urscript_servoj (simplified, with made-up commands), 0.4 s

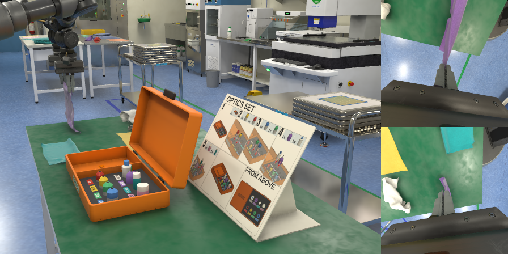R joints 105 5 -112 97 -68 12 113, 503 -49 196, 0 0 -100, -93 38 0, 2. L joints 105 14 -118 84 -67 17 -133, 586 157 196, 0 0 -100, -93 37 0, 2. Torso joints 785. Base. Camera -403 -1617 543, 69 67 -28, 69 -72 0
right: servoj([1.8309, 0.0910, -1.9482, 1.6843, -1.1907, 0.2162, 1.9729])
right: rq_move(250)
left: servoj([1.8384, 0.2521, -2.0666, 1.4608, -1.1730, 0.2984, -2.3171])
left: rq_move(249)
set_torso([0.785])
set_base([0.000, 0.000, 0.0000])

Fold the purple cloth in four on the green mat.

right: servoj([1.7587, 0.0605, -1.9452, 1.7670, -1.1769, 0.1137, 2.0809])
right: rq_move(255)
left: servoj([1.7881, 0.3283, -2.0626, 1.6253, -1.1406, 0.1795, -2.2363])
left: rq_move(255)
set_base([0.000, 0.000, 0.0001])
